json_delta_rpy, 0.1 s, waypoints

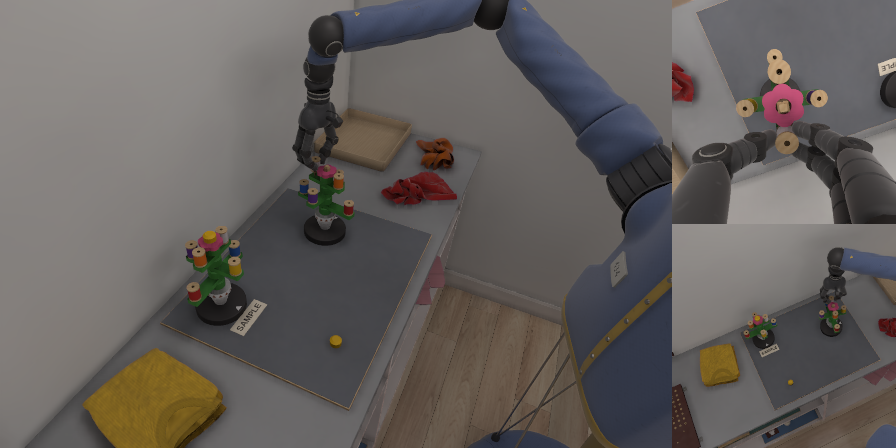R 814 -469 252, 0 5 -100, 62 79 4, 16, tips 0 -20 176, 15 19 178, -15 19 178. Base. Camera 595 651 987, 10 -75 -65, -98 -17 4

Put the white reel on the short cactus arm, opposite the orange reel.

{"arm": {"position": {"x": 0.9, "y": -0.1, "z": -5.8}, "rotation": {"roll": -1.2, "pitch": -0.2, "yaw": 0.0}, "grip": 0.01, "thumb": {"thumb_x": 0.0, "thumb_y": 9.4, "thumb_z": -3.5}, "index": {"index_x": 0.0, "index_y": -7.8, "index_z": -3.1}, "middle": {"middle_x": 0.0, "middle_y": -8.1, "middle_z": -2.6}}, "base": {"forward": 0.1, "left": 0.0, "turn_left": 0.0}}
